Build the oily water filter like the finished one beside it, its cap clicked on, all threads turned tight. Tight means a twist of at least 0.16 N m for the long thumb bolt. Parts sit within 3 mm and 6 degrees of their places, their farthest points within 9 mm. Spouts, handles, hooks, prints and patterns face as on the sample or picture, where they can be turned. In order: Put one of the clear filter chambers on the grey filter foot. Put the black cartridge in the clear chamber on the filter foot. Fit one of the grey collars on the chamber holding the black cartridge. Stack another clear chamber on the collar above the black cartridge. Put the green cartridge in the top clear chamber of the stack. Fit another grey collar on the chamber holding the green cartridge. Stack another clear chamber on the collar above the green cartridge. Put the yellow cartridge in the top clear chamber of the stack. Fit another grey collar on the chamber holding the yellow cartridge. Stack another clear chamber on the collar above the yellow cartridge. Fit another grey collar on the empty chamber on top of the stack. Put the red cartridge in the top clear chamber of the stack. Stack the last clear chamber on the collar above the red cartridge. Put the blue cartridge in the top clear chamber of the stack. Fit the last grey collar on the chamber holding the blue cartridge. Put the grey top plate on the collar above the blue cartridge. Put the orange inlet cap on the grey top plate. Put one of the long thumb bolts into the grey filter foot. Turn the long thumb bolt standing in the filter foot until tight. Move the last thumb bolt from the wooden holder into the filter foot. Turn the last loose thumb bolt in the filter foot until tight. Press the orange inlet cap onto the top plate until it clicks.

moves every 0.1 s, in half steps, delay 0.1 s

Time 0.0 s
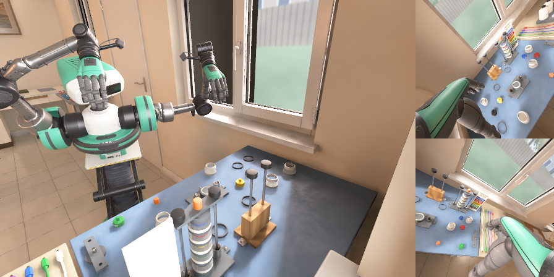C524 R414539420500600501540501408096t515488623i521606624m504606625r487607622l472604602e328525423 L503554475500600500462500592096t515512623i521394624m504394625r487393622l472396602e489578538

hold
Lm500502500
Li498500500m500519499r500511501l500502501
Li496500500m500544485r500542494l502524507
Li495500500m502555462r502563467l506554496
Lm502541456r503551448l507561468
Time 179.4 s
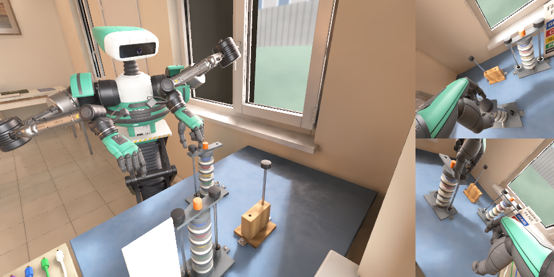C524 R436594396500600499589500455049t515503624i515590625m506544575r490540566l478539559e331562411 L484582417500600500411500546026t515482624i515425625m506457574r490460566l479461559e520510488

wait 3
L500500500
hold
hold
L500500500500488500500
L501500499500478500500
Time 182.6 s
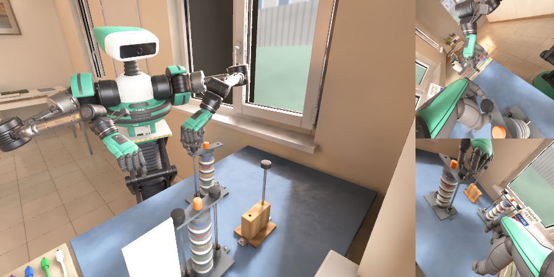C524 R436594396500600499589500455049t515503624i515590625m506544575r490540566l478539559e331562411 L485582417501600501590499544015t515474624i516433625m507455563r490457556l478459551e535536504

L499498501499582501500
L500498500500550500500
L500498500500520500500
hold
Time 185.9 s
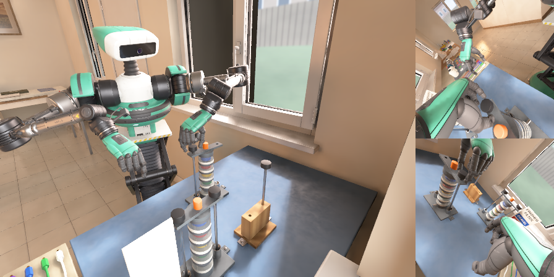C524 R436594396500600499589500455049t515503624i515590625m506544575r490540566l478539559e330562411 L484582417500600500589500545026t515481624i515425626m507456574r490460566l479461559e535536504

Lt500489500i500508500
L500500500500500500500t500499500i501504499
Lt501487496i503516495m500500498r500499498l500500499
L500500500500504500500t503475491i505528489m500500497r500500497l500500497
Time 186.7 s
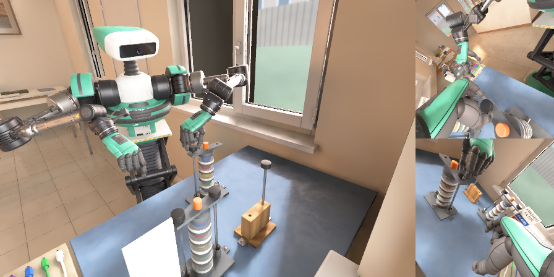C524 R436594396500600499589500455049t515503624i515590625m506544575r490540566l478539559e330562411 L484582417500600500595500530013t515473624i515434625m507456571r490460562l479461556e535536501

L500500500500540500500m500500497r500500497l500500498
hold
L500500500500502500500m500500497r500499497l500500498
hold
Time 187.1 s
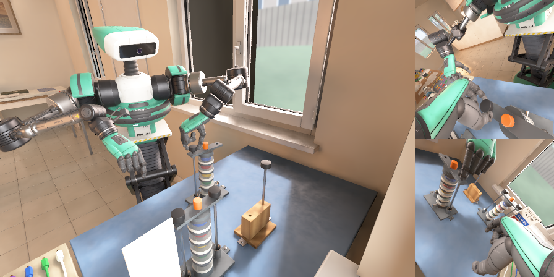C524 R436594396500600499589500455049t515503624i515590625m506544575r490540566l478539559e331562411 L484582417500600500600500501013t515473624i516433625m507456567r490460559l479460554e533537494

Lt505468487m500500497l500499498
hold
Lm500499498r499499499l500499499
hold
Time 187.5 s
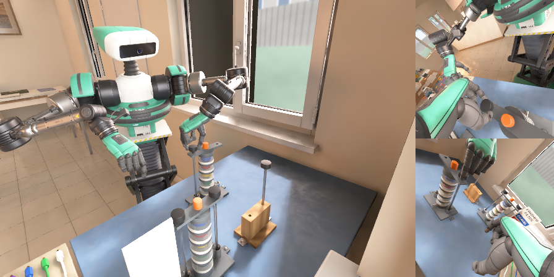C524 R436594396500600499589500455049t515503624i515590625m506544575r490540566l478539559e331562411 L484582417500600500600500501013t516473624i516433625m507456564r490459557l478459551e533537493

hold
Lt501483495i502518494
L499500501500498500500t500501500i500501500m500501501r501500500
Li500499500
L501500501500500500500t500501500i500498500
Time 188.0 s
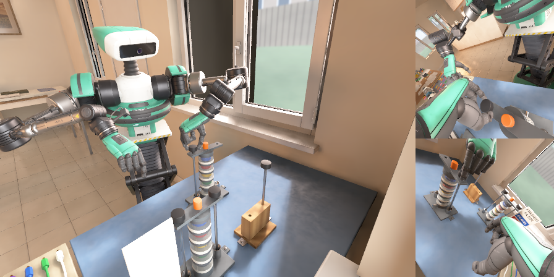C524 R436594396500600499589500455049t515503624i515590625m506544575r490540566l478539559e330562411 L484582417500600500600500502015t516474624i515433625m507455563r490458556l478459551e533537493

Lt500501500i500498500
L500500500500496500500t500502500i500498500
L500500500500480500500t500507500i501493500m500500504r499500503l500501503e505492517
L500498500500462500500i500494500m500500506r499501504
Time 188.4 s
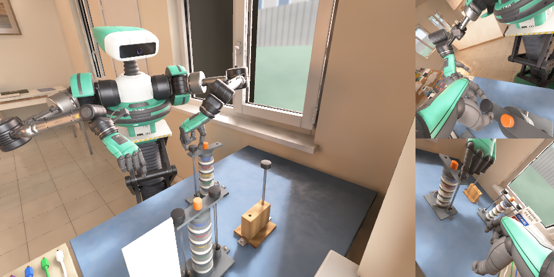C524 R436594396500600499589500455049t515503624i515590625m506544575r490540566l478539559e330562411 L484582417500600500600500502018t516476624i515430626m507456564r491458556l478459551e533537494

L500496500500444500500i500497500m500500506r500503505l501502504
L499498501500438500500t500501500m499500506r500501506l501501504
L499498501499448501500l500500503
L499498501499466501500m500500503r500499503l500500503
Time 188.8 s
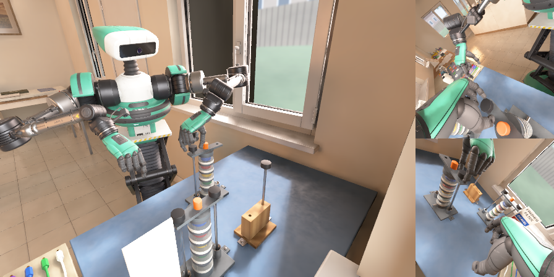C524 R436594396500600499589500455049t515503624i515590625m506544575r490540566l478539559e330562412 L484582417501600501593499537026t515482624i515425626m507456571r490461562l479461556e535536502

L500500500500484500500m500500502r500500502
hold
L500498500500500500500l500500501
hold
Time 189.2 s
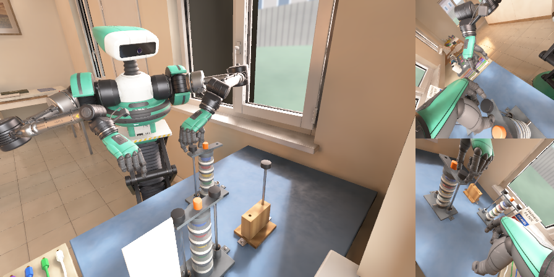C524 R436594396500600499589500455049t515503624i515590625m506544575r490540566l478539559e330562412 L484582417500600500586500551026t515482624i515425626m506457574r490460566l479461559e536536505

hold
hold
L500500500
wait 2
L500500500500492500500e501492507
L500500500500482500500
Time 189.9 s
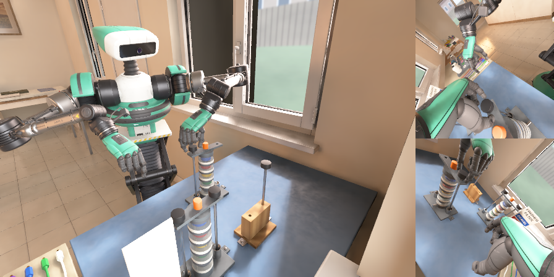C524 R436594396500600499589500455049t515503624i515590625m506544575r490540566l478539559e330562412 L484582417500600500586500551026t515482624i515425626m506457574r490460566l478461559e536536505

L500498503500482500500
L500498503500486500500t500498500i500503500
L500498500500490500500t500492500i500509500
Lt500489500i500512500
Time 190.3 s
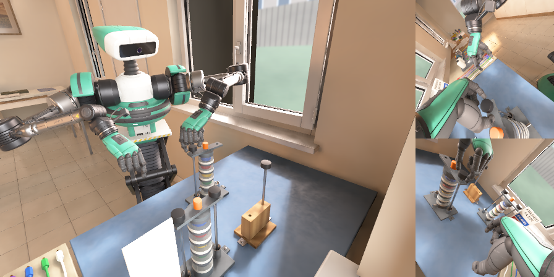C524 R436594396500600499589500455049t515503624i515590625m506544575r490540566l478539559e330562412 L484582418500600500579500561024t516481624i515426626m506457574r490460566l478461559e536535508

Lt500489500i500506500
L500500500500502500500t500499500i500504499
Lt501488496i502516494m500500498r500499498l501500499
L500500500500504500500t502475491i504529489m500500497r500500497l501500497
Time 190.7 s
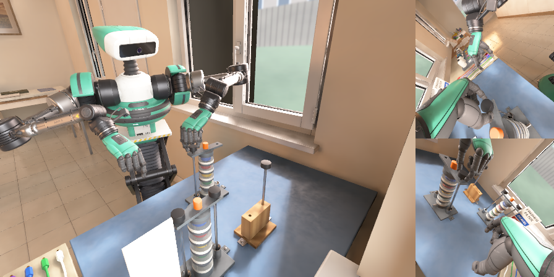C524 R436594396500600499589500455049t515503624i515590625m506544575r490540566l478539559e330562412 L484582417500600500579500562016t515475625i515432626m506457574r490460566l478461559e536535508

L500500500500524500500t503468487i505533486m500500497
L501500501500548500500t503468487m500500497r500500497
L500500500500562500500t503466487i506533486m500500497r500500497l500500498
L500500500500562500500t504468487m500500497l500500498e488498451
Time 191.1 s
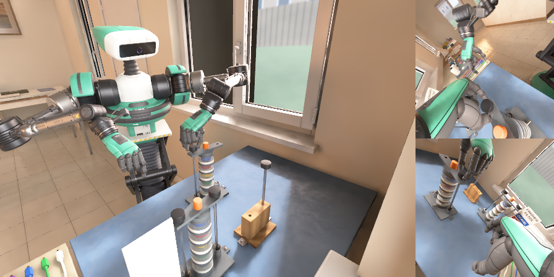C524 R436594396500600499589500455049t515503624i515590625m506544575r490540566l478539559e330562412 L484582417500600500591500543013t515473624i518434625m506456570r490460562l479461556e536536505

L500500500500540500500m500500497r500500497l500499498
L500500500500516500500
Lt505468487i505534485m500500497r500499497l500499498
hold
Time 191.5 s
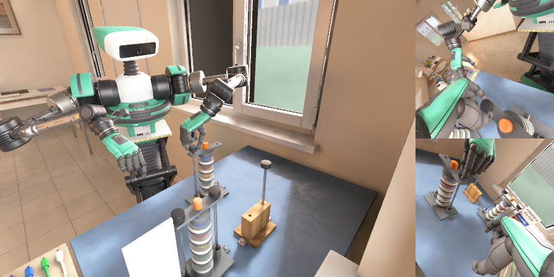C524 R436594396500600499589500455049t515503624i515590625m506544575r490540566l478539559e330562411 L484582417500600500598500520013t515473624i516433625m506456567r490460559l479460554e534536498

Lm500500497l500499498
Lm500499498r499499499
hold
hold
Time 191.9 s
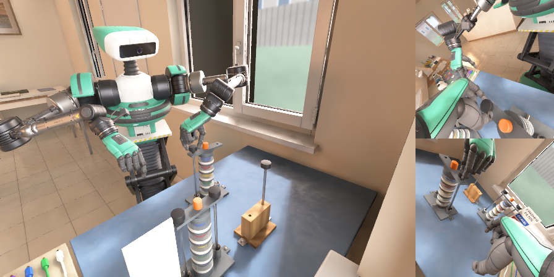C524 R436594396500600499589500455049t515503624i515590625m506544575r490540566l478539559e330562411 L484582417500600500598500520013t515473624i515434625m506456564r490459557l478459552e534536498

Lt502483495i503518494
Lt499500500i500501500m500501500r501500500
Lt500501500i500499500
Lt500501500i500499500
Lt500501500i500499500
L500500500500494500500t500502500i500498500
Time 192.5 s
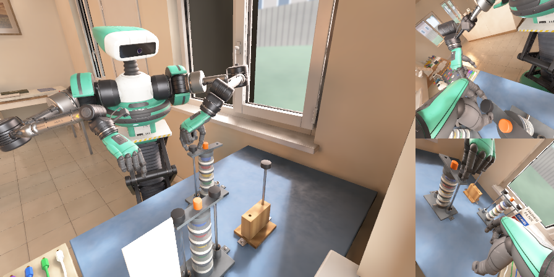C524 R436594396500600499589500455049t515503624i515590625m506544575r490540566l478539559e330562411 L484582417500600500598500520016t515475624i515431626m506456563r491459557l478458552e534536498

L500500500500474500500t500508500i500492500m500500504r500502502l500502502
L501500501500450500500t500507500m500500506r499501506l501502503
L500498503500426500500t500504500i500496500m500500508l500502505
L499496501500410500500m500500506r500500504l500501504
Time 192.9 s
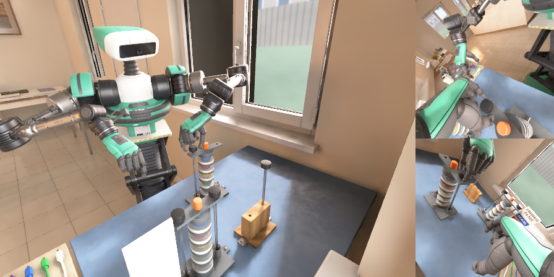C524 R436594396500600500589500455049t515503624i515590625m506544575r490540566l478539559e330562411 L484583417500600501593500537026t515481624i515425626m506457567r491460559l478460553e535536502

L497496503500404500500i500501500m500500504r500500502l500501503e504484553
L496498501501404501500m500500502r500500502l501500502
L496498501501406501500m500500502r500500502l501500502
L497500500501406501500r500500502
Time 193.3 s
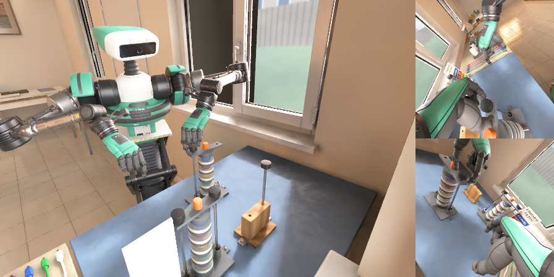C524 R436594396500600499589500455049t515503624i515590625m506544575r490540566l478539559e330562412 L484582418500600501551499586026t515482624i515424626m506457573r490460564l479461558e536533512

L499500499500404500500e491468478
L499500499501400499500l500500501
L500500500503398500500
L500500497503398500500e469458418
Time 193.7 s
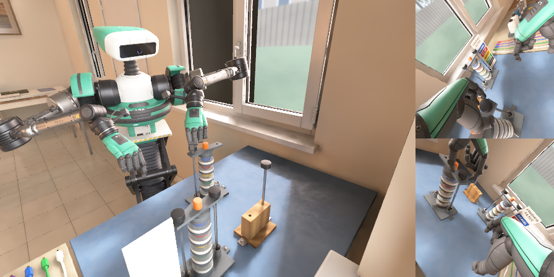C524 R436594396500600499589500455049t515503624i515590625m506544575r490540566l478539559e330562411 L484583418500600500484500599026t515482624i515424626m506457574r490460566l479461559e535528509

L501500499503402497500
L501500499503406497500e454460413
L500500500501426499500
L500500500501448499500
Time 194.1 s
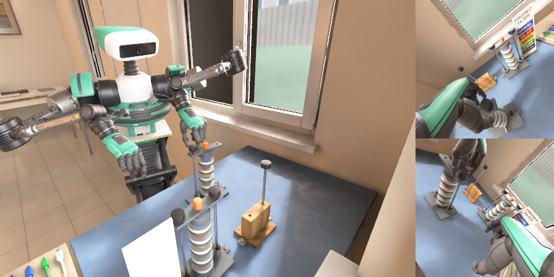C524 R436594396500600499589500455049t515503624i515590625m506544575r490540566l478539559e331562411 L484582417499600499425500566026t515482624i515424626m506457574r490460566l479461560e528520492

L499500501503472500500
hold
hold
hold
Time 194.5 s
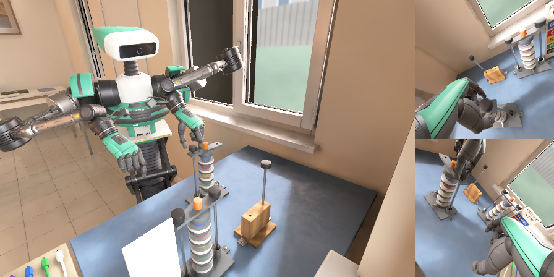C524 R436594396500600499589500455049t515503624i515590625m506544575r490540566l478539559e331562411 L484582417500600500411500546026t515482624i515424626m506457574r490460566l479461560e524518486

hold
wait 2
L503498500500492500500
L504498499500486500500
L503498497501486499500
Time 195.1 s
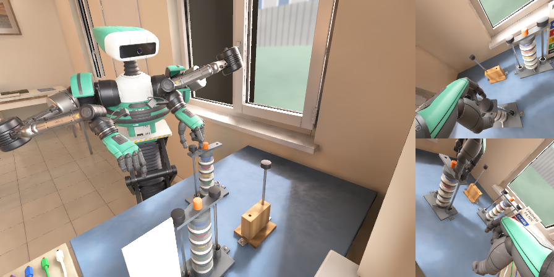C524 R436594396500600499589500455049t515503624i515590625m506544575r490540566l478539559e330562411 L484582417500600500410500544026t515482624i515424626m506457574r490460566l479461560e524518486

L501498499501488499500t500498501i500503500
Lt500492501i500509500
L501500501500496500500t500488500i500513500
Lt500494500i500506500
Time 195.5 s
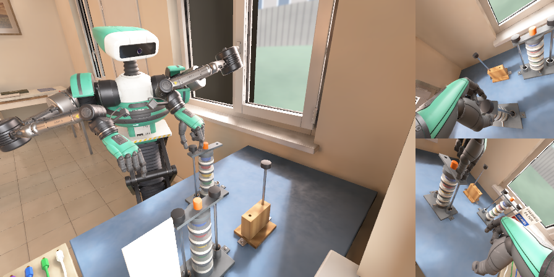C524 R436594396500600499589500455049t515503624i515590625m506544575r490540566l478539559e330562411 L485582417500600500407500536019t515478625i515430626m506457574r490460566l479461560e522518484

L500500500500500500500t501493498i501506498m500500499l500500499
Lt501487496i502512496m500500497r500500497l500500498
L500500500500504500500t502482495i503517495l501500497
L500498500500528500500i502517495m500500497r500500497
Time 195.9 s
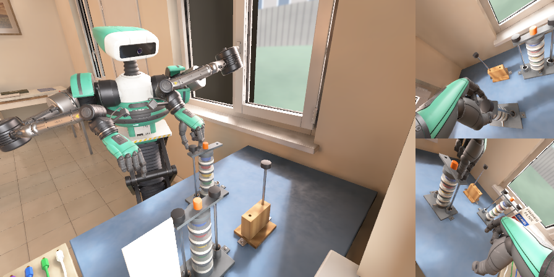C524 R436594396500600499589500455049t515503624i515590625m506544575r490540566l478539559e330562411 L485582417500600500407500536015t515474624i516433625m506457573r490460564l479461558e522518484

L499498501499556501500m500500497r500500497l501499497e530508548
L500498503499584501500m500500497r500500497
L500498503497604500500m500500497r500500497l500500498e549532593
L500498503497614500500m500500497r500500497l500500498
